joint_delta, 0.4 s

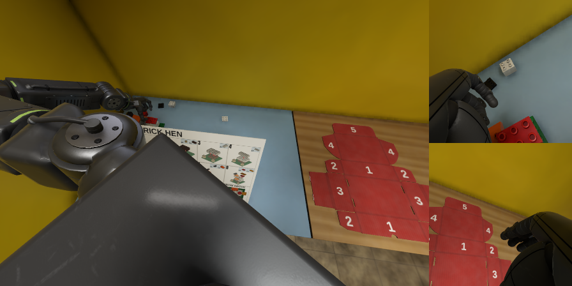R joints -4 115 17 120 -85 58 -139, 460 -332 1262, 0 0 -100, 100 0 0, 81, tips 13 -10 103, 18 89 104, 3 90 105, -11 90 102, -24 88 86. L joints 74 122 -115 113 65 -21 47, 240 550 962, 1 -23 -97, -80 -59 12, 31, tips 13 -9 93, 13 -69 94, 5 -37 58, -9 -35 50, -18 -35 45. Torso joints 841. Base. Head 40 61. Camera 100 42 1493, 37 31 -88, 65 -76 0

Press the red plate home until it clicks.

L627478430493238406640520t501513511i499486512m500500504r500500503l500501502 B500500500 E500500
